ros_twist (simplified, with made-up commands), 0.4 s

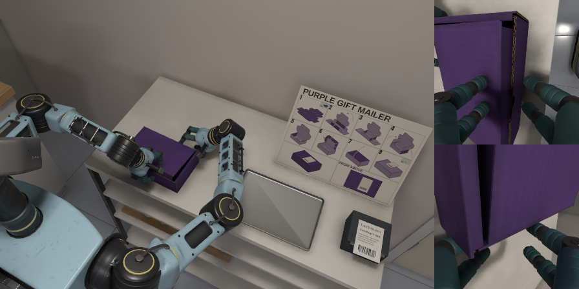R 597 -58 44, -2 71 -71, 1 71 71, 44, tips 19 -30 132, 19 30 131, -19 30 131, -19 -29 131. L 422 -11 92, 40 -1 -92, -92 2 -40, 41, tips 19 28 131, 19 -29 131, -19 -29 131, -19 28 132. Base. Camera -44 -445 1029, 56 24 -80, 44 -90 3

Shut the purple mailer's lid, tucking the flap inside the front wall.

right_twist: {linear: {x: 0.001, y: 0.001, z: 0.006}, angular: {x: 0.00, y: 0.00, z: 0.00}}
right_gripper: {position: 0.044}
right_thumb: {thumb_x: 0.000, thumb_y: 0.000, thumb_z: 0.000}
right_index: {index_x: 0.000, index_y: 0.000, index_z: 0.000}
right_middle: {middle_x: 0.000, middle_y: 0.000, middle_z: 0.000}
right_ring: {ring_x: 0.000, ring_y: 0.000, ring_z: 0.000}
left_twist: {linear: {x: 0.003, y: -0.022, z: 0.016}, angular: {x: -0.02, y: -0.58, z: -0.02}}
left_gripper: {position: 0.039}
left_thumb: {thumb_x: 0.000, thumb_y: 0.000, thumb_z: 0.000}
left_index: {index_x: 0.000, index_y: -0.005, index_z: -0.001}
left_middle: {middle_x: 0.000, middle_y: -0.008, middle_z: 0.001}
left_ring: {ring_x: 0.000, ring_y: -0.002, ring_z: -0.001}
cmd_vel: {linear: {x: 0.000, y: 0.000}, angular: {z: 0.000}}
